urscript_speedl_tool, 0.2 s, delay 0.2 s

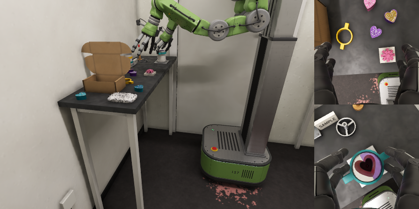R 18 220 1408, -40 83 38, 70 1 72, 67, tips 18 -41 147, 18 41 146, -18 43 147, -18 -43 147. L -85 165 1030, -42 91 5, 36 11 92, 126, tips 18 74 147, 18 -74 147, -18 -74 147, -18 74 147. Base. Camera 1115, -1 43 90, 100 3 0

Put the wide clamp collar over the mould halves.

speedl(in_tool([-0.039, 0.004, 0.061, 0.00, 0.00, 0.00]), a=5) # right
rq_move(119) # right
set_thumb([0.000, 0.000, 0.000]) # right
set_index([0.000, 0.000, 0.000]) # right
set_middle([0.000, 0.000, 0.000]) # right
set_ring([0.000, 0.005, 0.000]) # right
speedl(in_tool([0.000, 0.000, 0.000, 0.00, 0.00, 0.00]), a=5) # left
rq_move(0) # left
set_thumb([0.000, 0.000, 0.000]) # left
set_index([0.000, 0.000, 0.000]) # left
set_middle([0.000, 0.000, 0.000]) # left
set_ring([0.000, 0.000, 0.000]) # left
set_base([0.000, 0.000, 0.00])
